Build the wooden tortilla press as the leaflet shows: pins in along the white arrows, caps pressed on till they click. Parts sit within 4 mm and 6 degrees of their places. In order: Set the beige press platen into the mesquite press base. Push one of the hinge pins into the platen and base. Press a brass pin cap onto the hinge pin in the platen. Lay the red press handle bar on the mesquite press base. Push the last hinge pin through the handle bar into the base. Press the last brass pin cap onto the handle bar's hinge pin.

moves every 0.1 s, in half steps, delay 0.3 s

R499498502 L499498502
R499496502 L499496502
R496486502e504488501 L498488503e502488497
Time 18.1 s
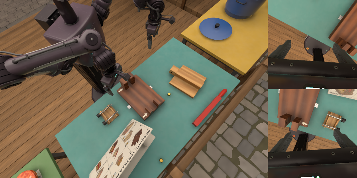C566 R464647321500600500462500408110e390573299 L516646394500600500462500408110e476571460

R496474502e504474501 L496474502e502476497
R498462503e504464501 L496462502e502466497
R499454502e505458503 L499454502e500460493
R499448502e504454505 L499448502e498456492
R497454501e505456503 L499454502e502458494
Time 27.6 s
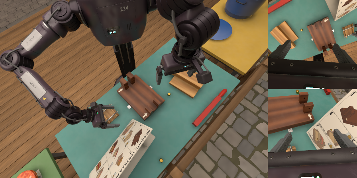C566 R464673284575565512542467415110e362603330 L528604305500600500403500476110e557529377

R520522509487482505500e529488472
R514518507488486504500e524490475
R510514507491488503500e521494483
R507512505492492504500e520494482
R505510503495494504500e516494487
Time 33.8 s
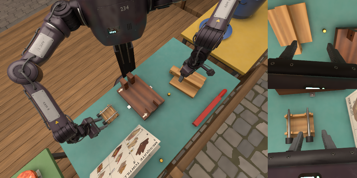C566 R434701280545580540568499427048e384599314 L566671343499600500422499438078e599580406

L549584556500480500500
R499500502 L535580541498484499500
L522566525
R499500502502500501500 L509544511498496499500
L501524503
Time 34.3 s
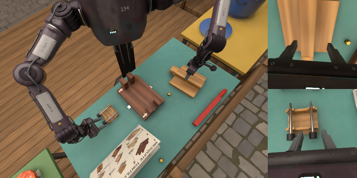C566 R433704280544580541568499427048e386601313 L581695359500600500436500423078e598592423

L497508501500500500500
hold
hold
hold
hold
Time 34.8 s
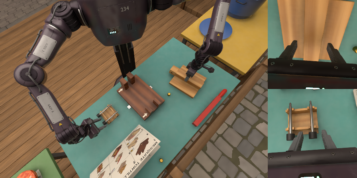C566 R433704280544580541568500427048e386601313 L582702360500600500437500422078e598591421

L499498502
L498496503
hold
hold
hold
R499508502 L499508502
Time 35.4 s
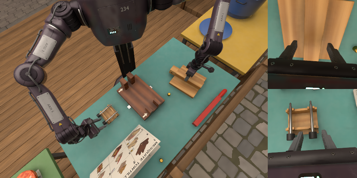C566 R433704280544580541568500427048e386601313 L582701360500600500437500422078e598592421

R499520502 L499520502
R499530502 L500530500
R499534502498500499500 L500536500
R501530503 L497530501e501504474
R499520502 L496520502e500506486
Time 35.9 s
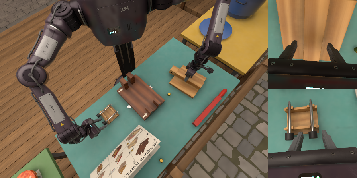C566 R433708280544580541568500427048e389603313 L582705360500600500437500422078e599591418

R499508504 L499508502e500506490
hold
L499498502
R499498502500500500460 L499498502500500500460
R499500502500500500460 L499498502500500500460
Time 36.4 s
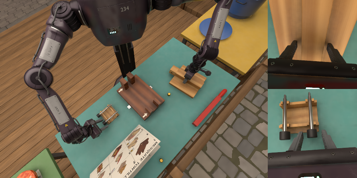C566 R433713280544580541569500427048e391607313 L582711360500600500437500422078e599592415

R499500502500500500460 L499498502500500500460
R498498503
hold
R498498503500500500466 L499498502498500499460
L499498502498500499460
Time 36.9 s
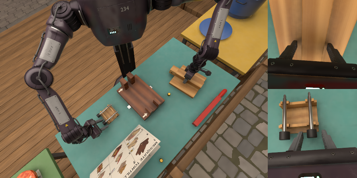C566 R433713280544580541569500427034e391607313 L582710360500600500437500422068e599592415

L499498502500500500490
L499498502500500500490
L499498502500500500490
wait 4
R499484502 L499484502
R500468500 L496464502
R511450491497500498500 L494436498498506499500
R526440479495500494500 L488418499500514500500
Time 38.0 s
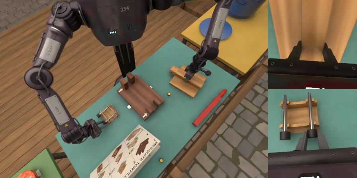C566 R433713280544580541569500427025e390606313 L582710360500600500437500422050e599592416

R550438459492500490500 L478418500499530502500
R574444442489500488500 L468436497498546503500
R589454435486500488500 L465458495498554503500
R591462439486500488500 L466474493499556502500
R583472461488500489500 L465480495501556503500
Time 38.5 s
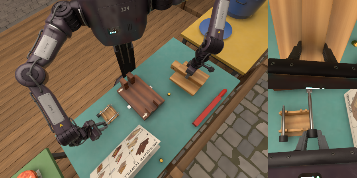C566 R442699273548580537568493427025e392600311 L579694360499600500424499434050e598592425

R571482481491502492500 L462482495498554503500
R548494501496502495500 L460482499498554503500
R524500514498500496500 L460482499498554503500
R509500511 L463482497495554504500
L463482497495554504500
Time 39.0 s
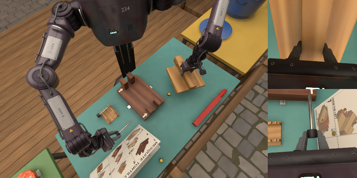C566 R465691261555579529567480428025e402600308 L570689358496600500402496483050e598591421

L463484497498554503500
L465484495498554503500
L465484495495552504500
L464482499495552504500
L464482499495554504500
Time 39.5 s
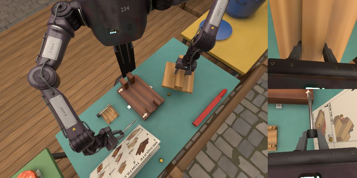C566 R467692262555578529567479429025e402601308 L560686357492600501407493536050e599591416

L463482497493554503500
L463484497493554503500
L463484497493554503500e502492465
L463484497494554505500e503490468
L463482497492554504500e500494468
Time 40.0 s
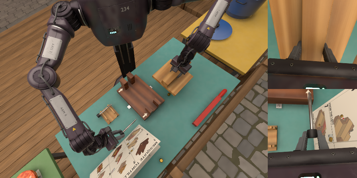C566 R467692262555578529567479429025e402601308 L550683355489599500443494582050e599590411

L464482499492552504500e497496469
L465482498492552504500e497494469
L463484497492554504500e497494466
Re509504497 L463484497491554503500e496492463
L462482495491554503500
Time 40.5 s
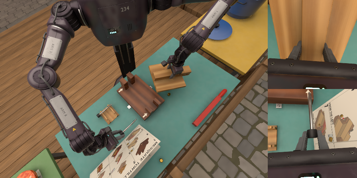C566 R467692262555578529567479429025e402601308 L541681354486599501486497599050e599588404

L461482493492554504500
L453484487491552506500
L443488477489552505500
L428490460491548503500
Re509502497 L417492445492542502500e454488380
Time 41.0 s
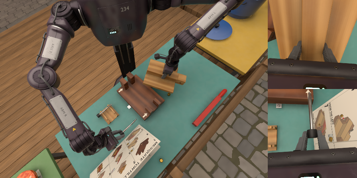C566 R467692262555578529567479429025e402601308 L531678352483599501539506592050e598587393

L411494436493530503500e442486384
L415498433496518502500
L422500436
L434500444499502502500
L454496461
